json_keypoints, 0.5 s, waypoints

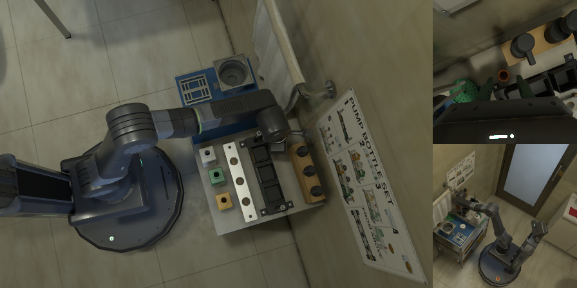R 671 -32 838, 25 -7 -97, -26 -97 0, 51. Camera 417 -222 1984, 4 20 -98, 97 -22 0
{"arm": {"points": [641.3, -24.3, 954.2, 680.0, 1.9, 838.1, 661.8, -66.7, 838.3]}}

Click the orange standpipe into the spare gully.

{"arm": {"points": [652.6, -23.7, 907.7, 691.4, 2.9, 791.8, 673.1, -65.7, 791.7]}}
